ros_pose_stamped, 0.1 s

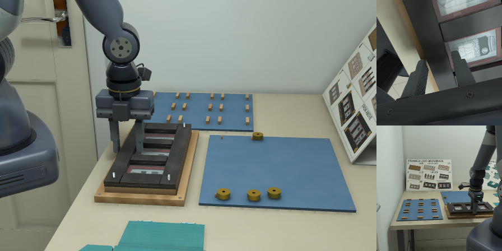R 306 -103 35, 0 1 -100, 80 -60 -1, 38. Base. Camera -37 -962 480, 45 80 -40, 86 -50 -2
pose: {position: {x: 0.3064, y: -0.1032, z: 0.0353}, orientation: {x: -0.893, y: -0.450, z: 0.000, w: 0.005}}
gripper: {position: 0.0384}
base: {forward: 0.0000, left: 0.0000, turn_left: 0.000}

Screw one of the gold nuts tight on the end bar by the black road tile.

pose: {position: {x: 0.3063, y: -0.1039, z: 0.0420}, orientation: {x: -0.893, y: -0.450, z: 0.000, w: 0.004}}
base: {forward: -0.0001, left: 0.0000, turn_left: 0.000}
